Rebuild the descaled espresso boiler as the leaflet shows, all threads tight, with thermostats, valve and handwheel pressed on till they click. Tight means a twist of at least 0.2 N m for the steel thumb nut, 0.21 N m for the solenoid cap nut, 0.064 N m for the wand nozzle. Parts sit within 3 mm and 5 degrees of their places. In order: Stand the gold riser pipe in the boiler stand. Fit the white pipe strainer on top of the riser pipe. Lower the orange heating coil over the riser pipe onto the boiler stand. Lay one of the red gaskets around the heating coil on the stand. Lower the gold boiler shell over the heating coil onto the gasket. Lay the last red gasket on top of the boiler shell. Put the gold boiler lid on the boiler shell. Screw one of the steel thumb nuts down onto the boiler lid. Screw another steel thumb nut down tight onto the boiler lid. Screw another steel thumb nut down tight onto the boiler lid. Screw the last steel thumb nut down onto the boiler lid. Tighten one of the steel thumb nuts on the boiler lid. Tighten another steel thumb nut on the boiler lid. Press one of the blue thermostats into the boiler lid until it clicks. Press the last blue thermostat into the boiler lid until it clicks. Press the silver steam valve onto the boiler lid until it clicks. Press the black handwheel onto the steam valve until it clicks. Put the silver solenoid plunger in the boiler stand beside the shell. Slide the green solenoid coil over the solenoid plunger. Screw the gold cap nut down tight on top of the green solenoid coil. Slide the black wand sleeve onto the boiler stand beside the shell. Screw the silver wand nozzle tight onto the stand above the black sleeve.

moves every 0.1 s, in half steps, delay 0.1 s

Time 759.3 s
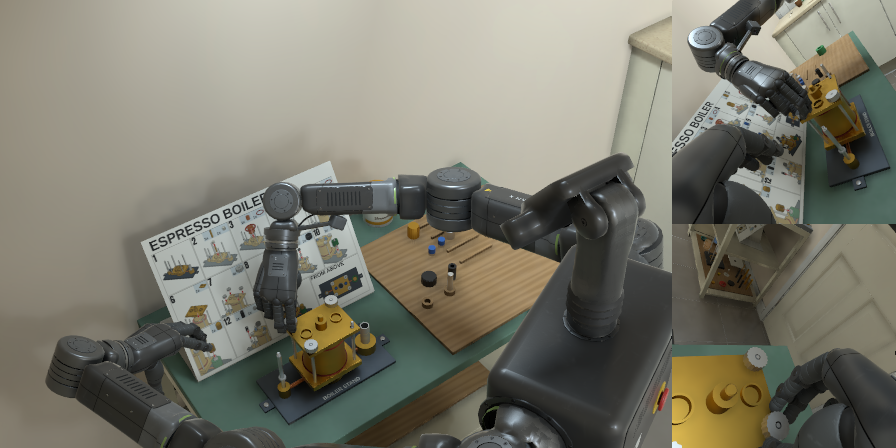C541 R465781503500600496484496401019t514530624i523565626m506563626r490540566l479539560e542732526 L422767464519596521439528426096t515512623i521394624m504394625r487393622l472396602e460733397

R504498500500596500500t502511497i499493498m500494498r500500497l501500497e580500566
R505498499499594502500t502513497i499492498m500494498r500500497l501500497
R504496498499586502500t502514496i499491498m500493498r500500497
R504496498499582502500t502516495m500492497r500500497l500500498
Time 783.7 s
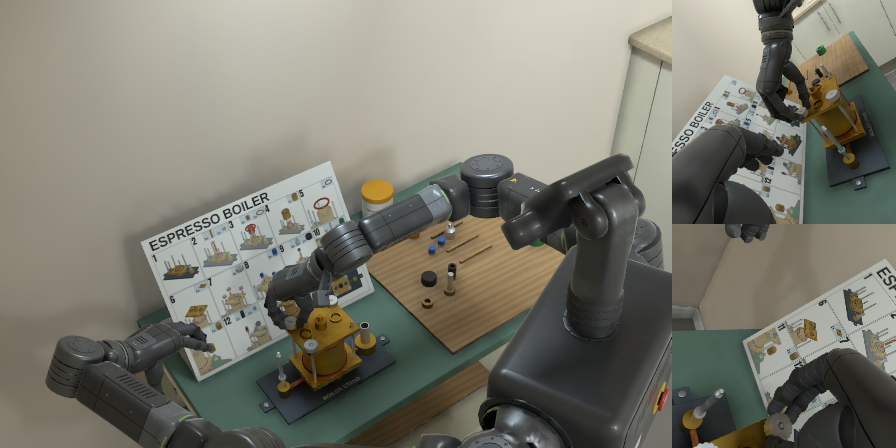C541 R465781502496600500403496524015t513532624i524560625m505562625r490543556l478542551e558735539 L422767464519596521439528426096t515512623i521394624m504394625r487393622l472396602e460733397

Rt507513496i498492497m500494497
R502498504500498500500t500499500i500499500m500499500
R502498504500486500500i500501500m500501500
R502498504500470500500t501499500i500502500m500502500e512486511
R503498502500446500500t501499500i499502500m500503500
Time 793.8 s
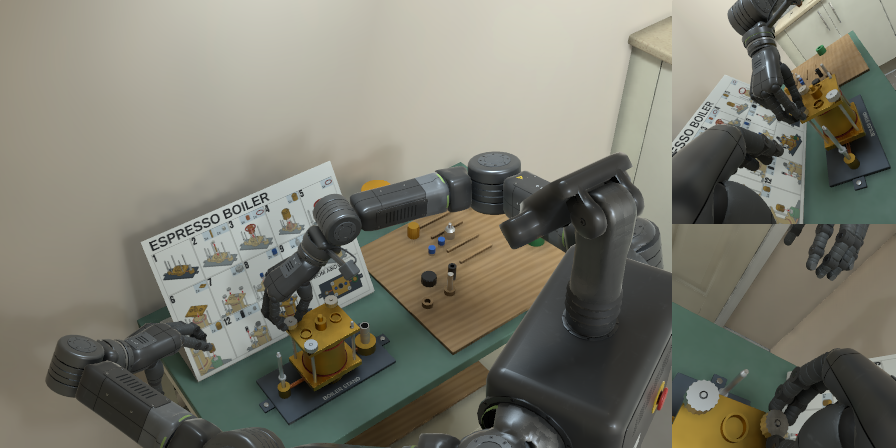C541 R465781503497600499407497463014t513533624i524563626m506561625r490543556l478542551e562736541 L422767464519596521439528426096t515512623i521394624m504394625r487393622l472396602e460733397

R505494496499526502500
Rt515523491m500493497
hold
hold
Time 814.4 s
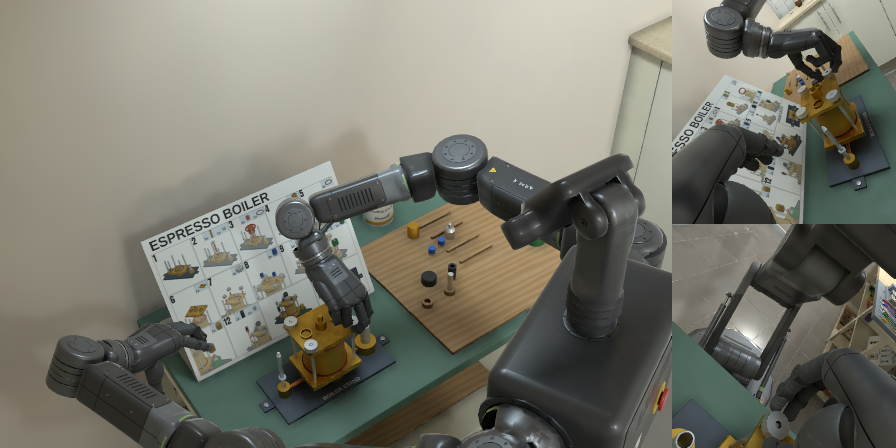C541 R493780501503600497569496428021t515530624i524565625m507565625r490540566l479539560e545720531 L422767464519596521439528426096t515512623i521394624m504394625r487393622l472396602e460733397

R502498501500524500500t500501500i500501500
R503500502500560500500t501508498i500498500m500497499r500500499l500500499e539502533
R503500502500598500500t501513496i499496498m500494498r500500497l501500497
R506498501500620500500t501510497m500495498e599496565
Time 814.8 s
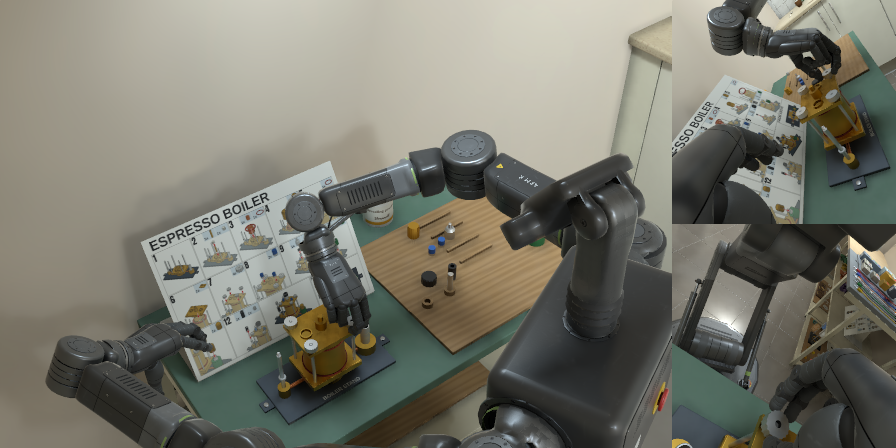C541 R493780501502600497545497411018t514531624i524565625m506563625r490540565l478539559e549720535 L422767464519596521439528426096t515512623i521394624m504394625r487393622l472396602e460733397

R507498499500622500500t503510497i499494498r500500497l501501497
R507496499499618502500t503511497m500495499r500500497l501501497e600478547
R505496499499612502500t504514496i499493498m500494498r500500497
R505496496499594502500t504515496i499492498r500500497l500500498
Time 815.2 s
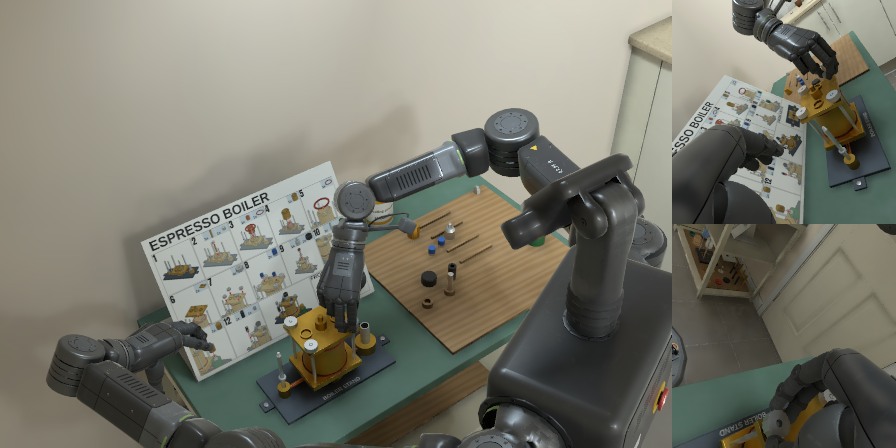C541 R493780501499600497464497407017t513533624i524565625m506563625r490540561l479540555e569718547 L423767464519596521439528426096t515512623i521394624m504394625r487393622l472396602e459733397

R503496495499572502500r500500497l500500498e533452507
R503498495500560500500t505515495i499491498m500493497l500500498
R502498497500554500500r500501498l500501498e503436495
R502498497500554500500
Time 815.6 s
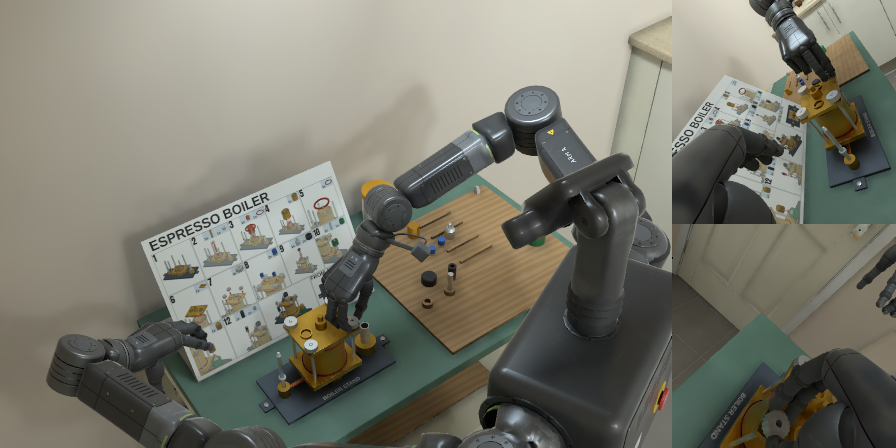C541 R494780501498600498422497437016t513533624i524564625m506562625r490540558l479540553e579708549 L423767464519596521439528426096t515512623i521394624m504394625r487393622l472396602e460733397

R503498495500550500500e498468495
R504498493500550500500r499501499l500501499e508514507
R503498495500550500500e511540509
R503496495502550501500
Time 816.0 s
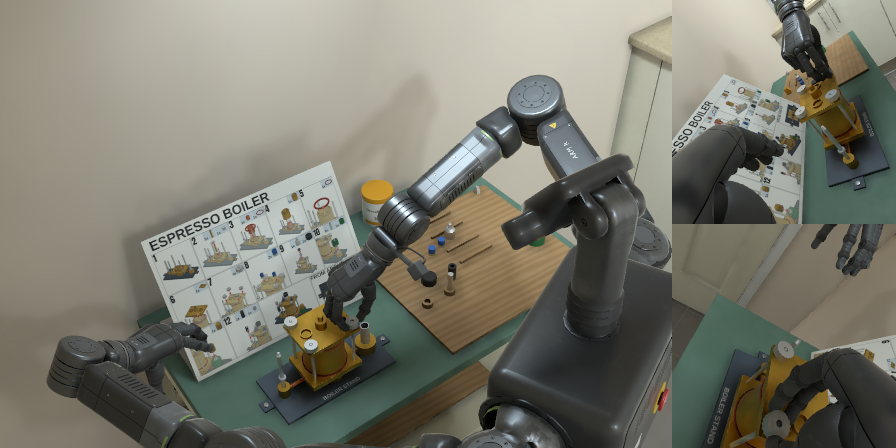C541 R494780501497600498405497469016t513532624i524564625m506562624r490541557l478541551e579703549 L423768464519596521439528426096t515512623i521394624m504394625r487393622l472396602e460733397

R503498495502558501500t506516495r500501499
R501498494502576501500
R500498496500592500500e441524483
R499498495500606500500
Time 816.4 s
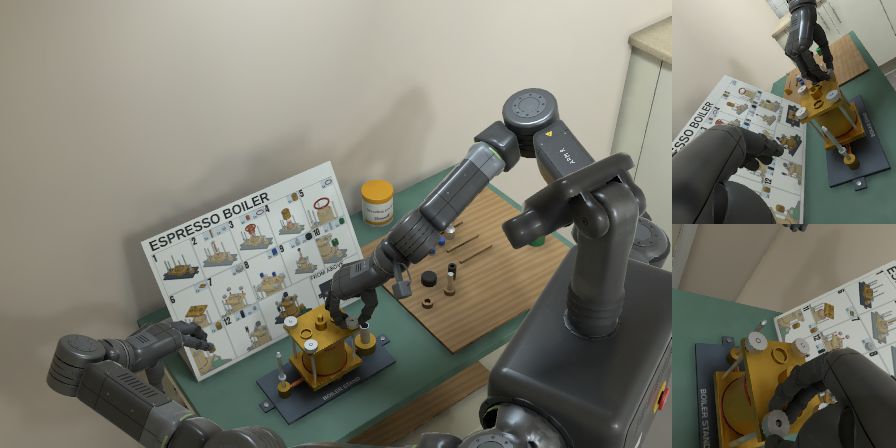C541 R494780501497600500401497515016t514533624i524564625m506562625r490542556l478542551e578710549 L423767464519596521439528426096t515512623i521394624m504394625r487393622l472396602e460733397

R499498495503616499500e391516454
R496496495503622499500
R496496495503624499500e391520436
R498498496503622499500e397490426
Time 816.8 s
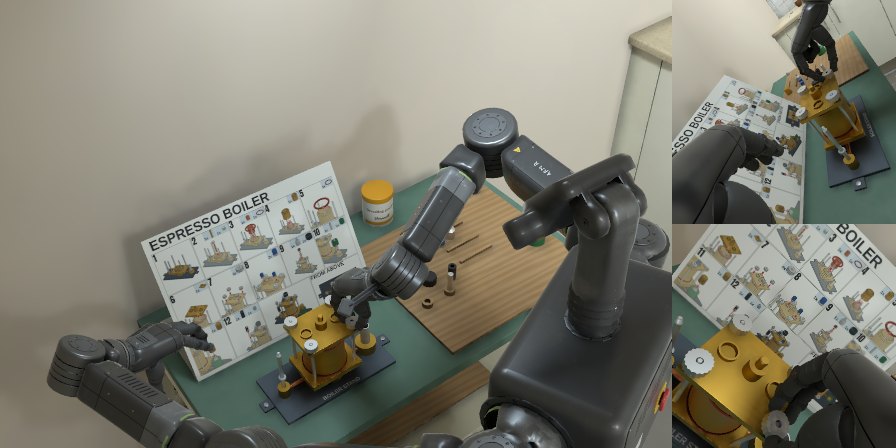C541 R494780501498600501443498582016t514532624i524564625m506562624r490542556l478542551e559714541 L423767464519596521439528426096t515512623i521394624m504394625r487393622l472396602e460733397

R497498498503622499500e405450416
R496496500503624499500e425456425
R497496501503622499500e439462429
R497496501501584498500t507516495r500501500e461472450
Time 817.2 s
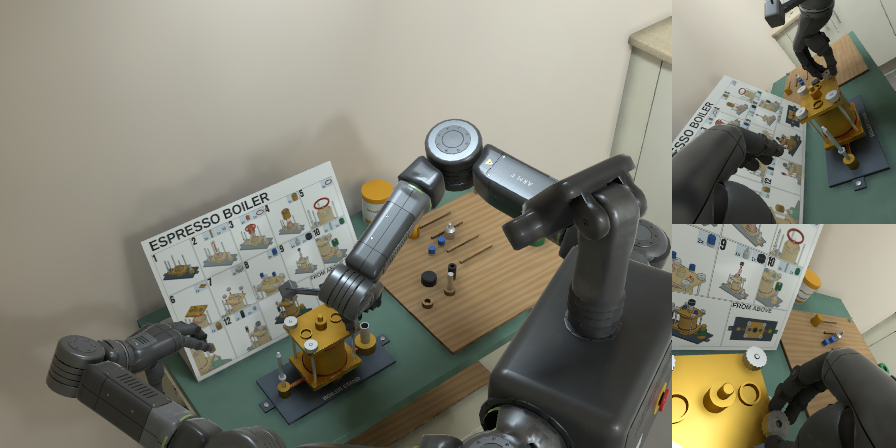C541 R494780500501600503526497597016t514532624i524564625m506562624r490542556l478542551e541708527 L423767463519596521439528426096t515512623i521394624m504394625r487393622l472396602e460733397

R497496501501540498500
hold
hold
hold
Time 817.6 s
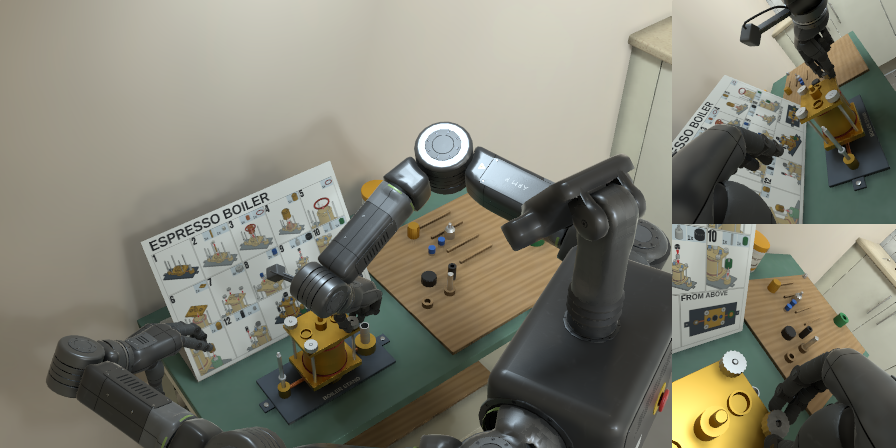C541 R493780500503600502552497586016t515532624i524564625m506562624r490543556l478542551e536705521 L423767464519596521439528426096t515512623i521394624m504394625r487393622l472396602e460733397

R499496502502498501500t504509497i499495498m500496498
R499496502502494501500t501502500i500499500m500499500
R499496502502484501500t500499500i500501500m500501500
R501496503499466502500t500498500i500501500m500501500
R501498503499430502500t500498500i500502500m500502500e521476519
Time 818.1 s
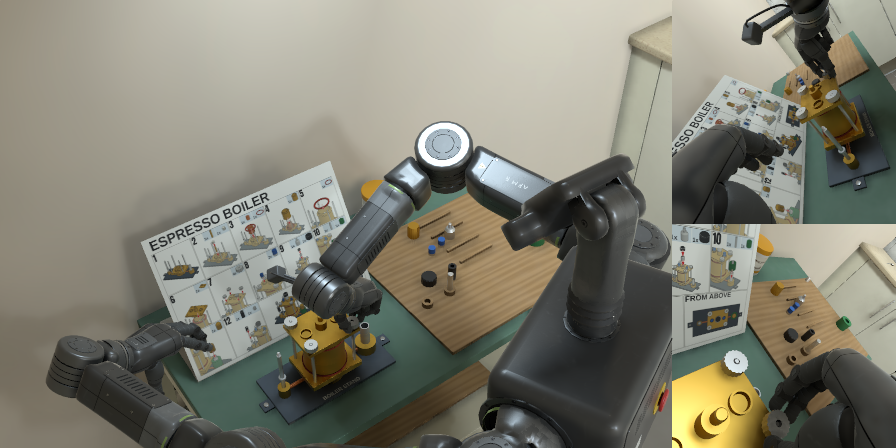C541 R493780500502600503547496588018t514531624i524566626m506563625r490543556l478542551e536705521 L422767464519596521439528426096t515512623i521394624m504394625r487393622l472396602e460733397

R502498501500398500500t500498500i500502500m500502500
R503496499502382501500t500498500m500502500e547462538
R506498501500380500500
R506498501500378500500e579468559
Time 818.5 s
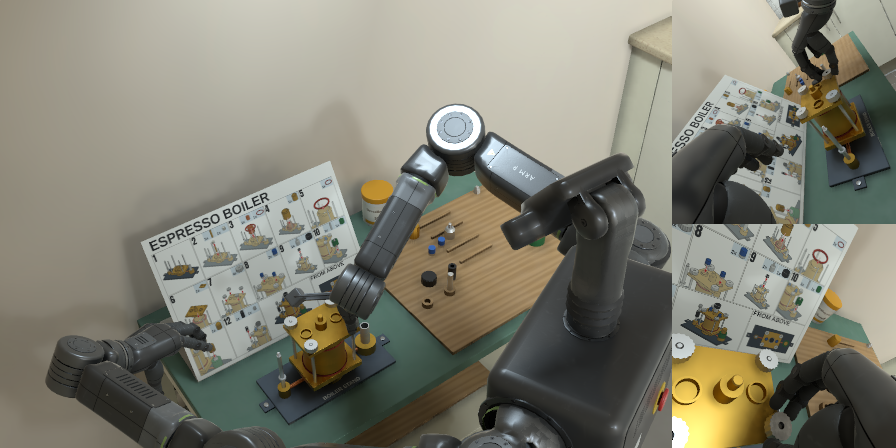C541 R493780500500600503487497599024t514528624i524568625m506566625r490543556l478542551e543699527 L422767464519596521439528426096t515512623i521394624m504394625r487393622l472396602e460733397

R506498501499378502500t500499500i500499500r500499502l500499501
R504496500499380502500t501499500m500501500r500497503l500499503e598484558
R503498502500380500500i499500500r500498506l500499503
R502498504499388502500t501499500r500499505l501498506e581480532
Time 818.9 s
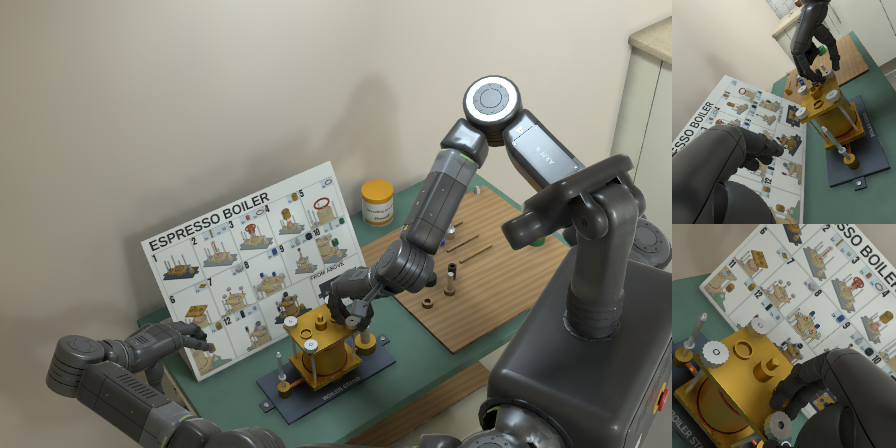C541 R494780500498600502416497554025t514527624i524567625m506567625r490542558l478541552e561694539 L423767464519596521439528426096t515512623i521394624m504394625r487393622l472396602e460733397

R502500504499396502500r500500504l501499504
R501496503499418502500l501499504
R499494502499450502500r500500502
R497496501499474502500r500500502
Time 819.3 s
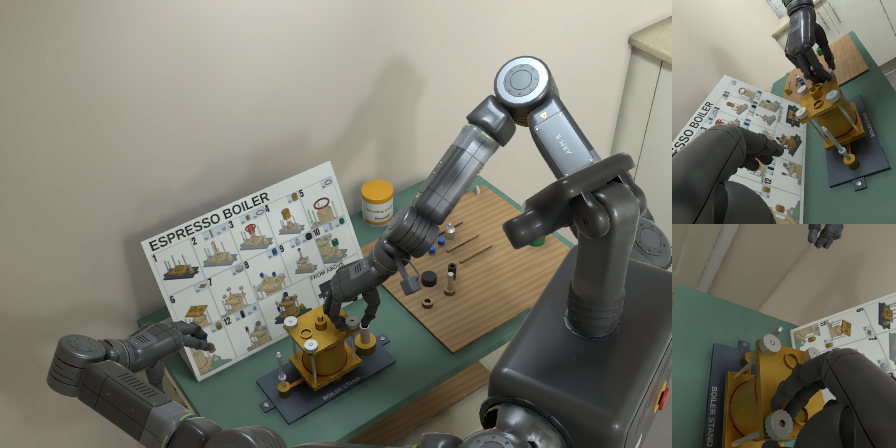C541 R494781500497600500401497484026t515526624i524568625m506567625r490540563l479539558e572687542 L423767464519596521439528426096t515512623i521394624m504394625r487393622l472396602e460733397

R500498500500482500500r500500502l500500501e484472479
R502498501498482499500e484474479
R502498501500480500500e487484486
R500498500500480500500e491494492
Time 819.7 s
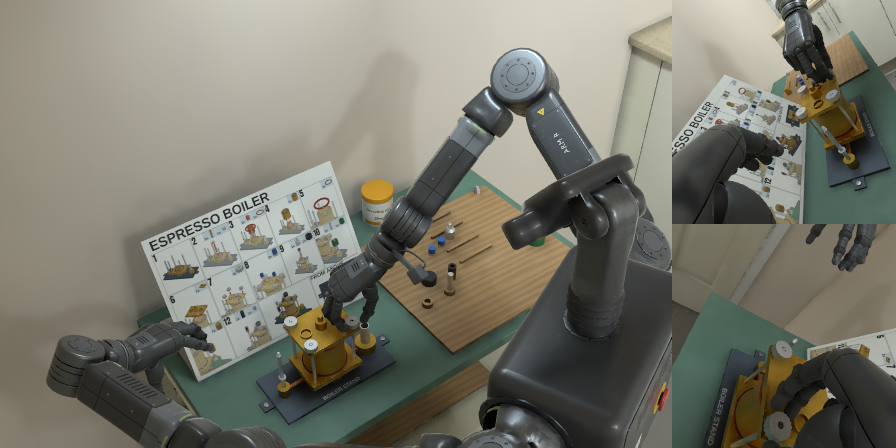C541 R494780501497600499405497467026t515527624i524568625m506567625r490540566l479539559e570681538 L423767464519596521439528426096t515512623i521394624m504394625r487393622l472396602e460733397

R498498499502482501500
R500498500500482500500
R504500498500480500500
R504498500500478500500
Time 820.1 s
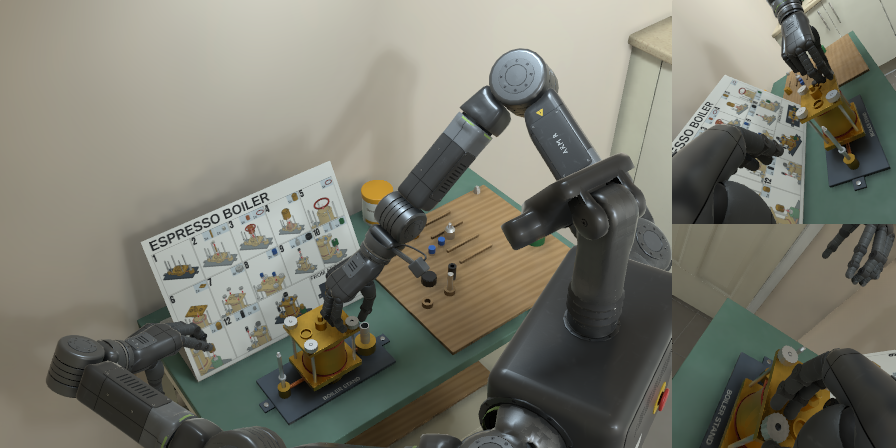C541 R493780501497600499411497455026t515527624i524568625m506567625r490540566l479539560e570684540 L422767464519596521439528426096t515512623i521394624m504394625r487393622l472396602e460733397

R503498499500480500500
R503498499500472500500e526576531
R501498498500454500500e520606530 Le501502503
R502498501500438500500e510618522
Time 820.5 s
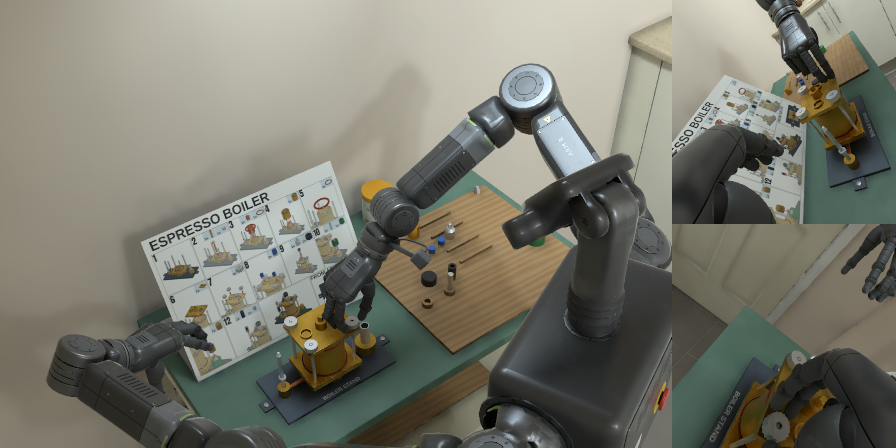C541 R493780501498600498419497441026t515527624i524568625m506567625r490540566l479539560e576697546 L423767464519596521439528426096t515512623i521394624m504394625r487393622l472396602e460733397

R501498503499426502500
R502498501499410502500
R499498497500390500500
R498498496500380500500
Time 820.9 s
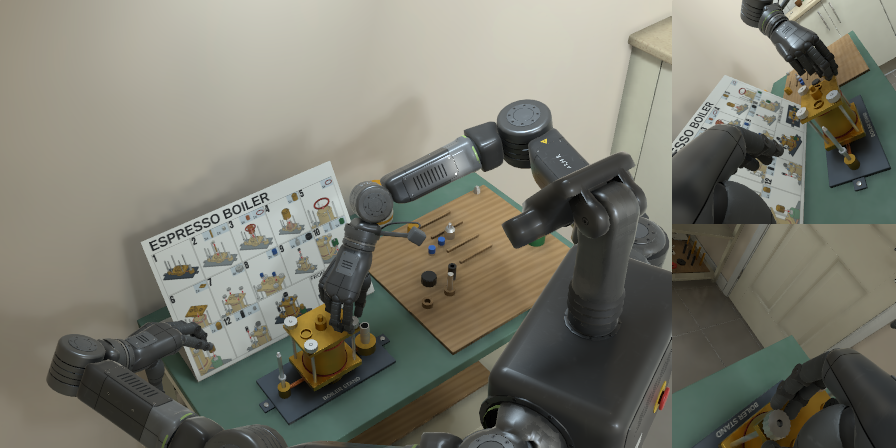C541 R494780501499600497458497410026t515526624i524568625m506567625r490540566l479539560e573716548 L423767464519596521439528426096t515512623i521394624m504394625r487393622l472396602e460733397

R498498496500378500500e390516442
R499498497502378501500
R501496498502382501500e400486429
R501496498502420501500
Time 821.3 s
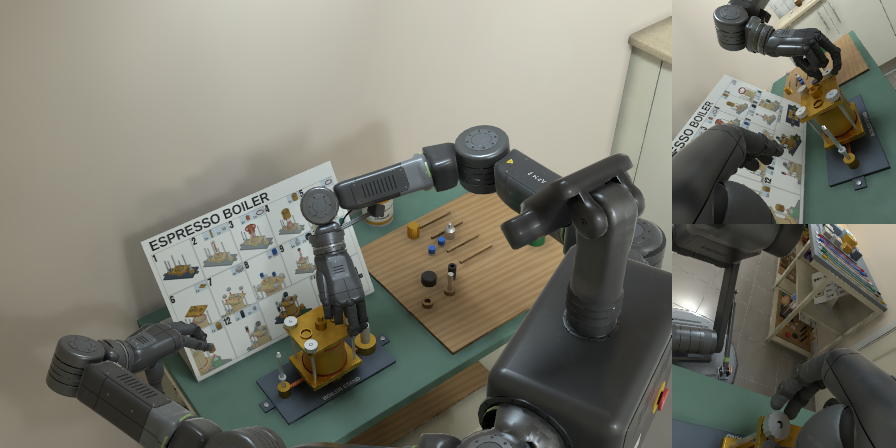C541 R493780501501600496540496409026t515526624i523568625m506567625r490540566l479539560e553721538 L422768464519596521439528426096t515512623i521394624m504394625r487393622l472396602e460733397

R502496501503466499500
hold
hold
R502498501
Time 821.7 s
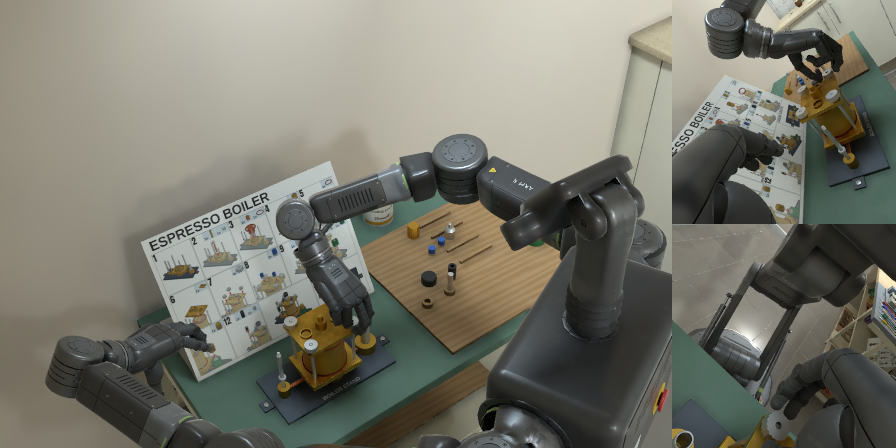C541 R493780501503600497570496429026t515526624i523568625m506567625r490540566l479539560e545720532 L422767464519596521439528426096t515512623i521394624m504394625r487393622l472396602e460733397

hold
Rt500501500i500497500m500498500
Rt500504500i500495500m500496500
R503498499500502500500i500495500m500496500
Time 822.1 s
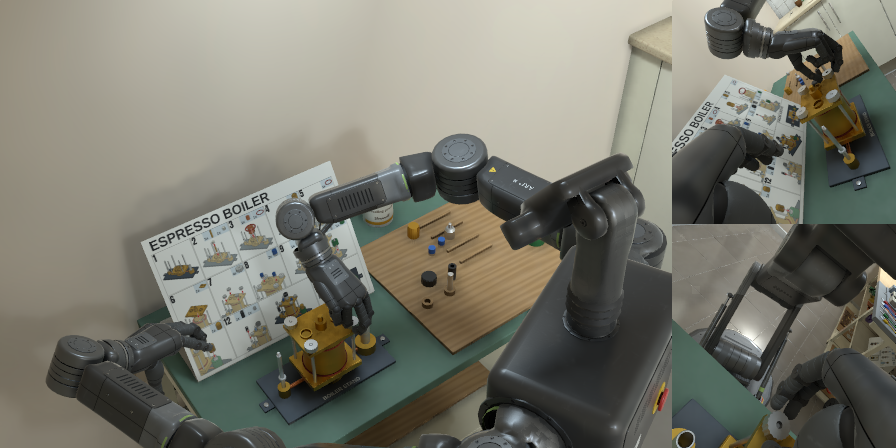C541 R493780501503600497570496429026t515527624i523567625m506567625r490540566l479539560e545719531 L422767464519596521439528426096t515512623i521394624m504394625r487393622l472396602e460733397

Rt500504500i500495500m500496500
R502498501500504500500t500499500i500499500m500495500
R502498501502510501500t500503499i500498499m500499499
R502498501502520501500t501510497i499495498m500497498r500500498l500501498
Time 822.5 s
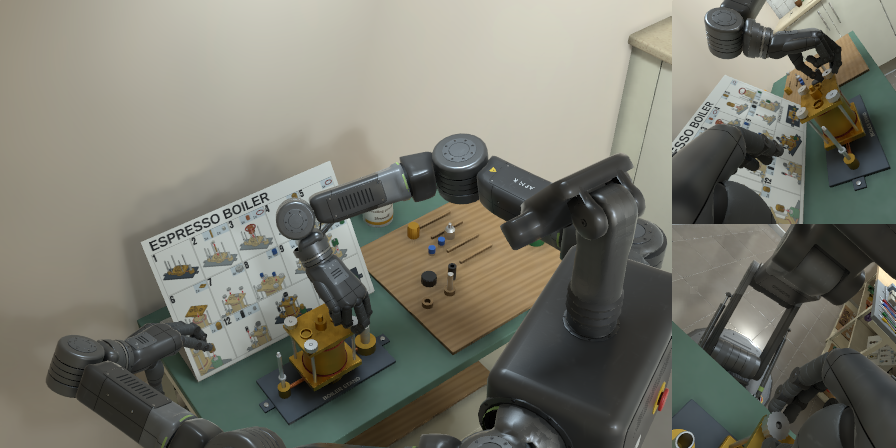C541 R493780501503600497569496428020t515529624i524563626m506563626r490540566l479539560e545719532 L422767464519596521439528426096t515512623i521394624m504394625r487393622l472396602e460733397

R503498502499556502500t501516495i499491497m500494496r500500497l501500497e543498534
R503498502499594502500t502516495m500492496l501500497
R503496502500618500500m499492497r500500497l501500497e595494563
R504496500500622500500t502514496i498491497r500500497
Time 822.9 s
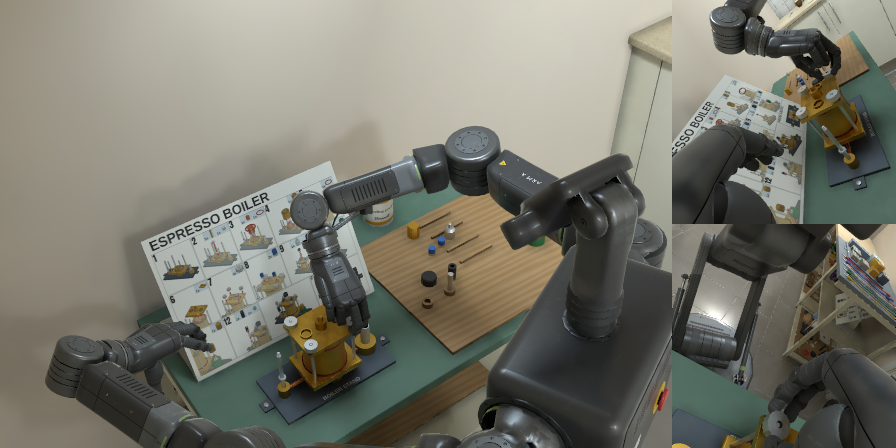C541 R493780501501600497537497407017t515531623i524562625m507564625r490540563l479539557e554719538 L422767464519596521439528426096t515512623i521394624m504394625r487393622l472396602e460733397

R504496500499618502500l500500498e603478549
R503496499499612502500r500500497l500500498
R503496499499594502500
R501496498499572502500t503514496r500501497l500501498e536458509
